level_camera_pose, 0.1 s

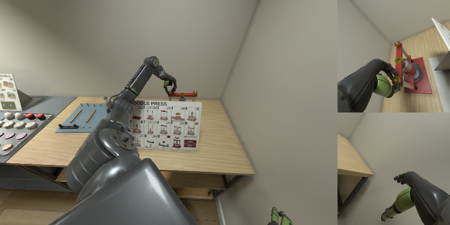R 356 575 27, 46 81 36, 64 -58 50, 96, tips 15 -12 123, 21 106 124, 4 106 125, -13 107 122, -28 104 102. L 8 410 653, 0 100 0, -90 0 -43, 19, tips 21 -31 124, 24 -66 125, 6 -64 124, -10 -40 61, -21 -40 55. Base. Head 51 43. Camera 647, 0 68 74, 100 0 0
R589644257546581536564442550096t500500500i500500500m500500500r500500500l500500500 L502602413500600500410500457019t500500500i500500500m500500500r500500500l500500500 B500500500 E500500

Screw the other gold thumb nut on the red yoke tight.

L503602413500600500403500476004t492487496i499509498m500504498r500499498l500500498 E499500
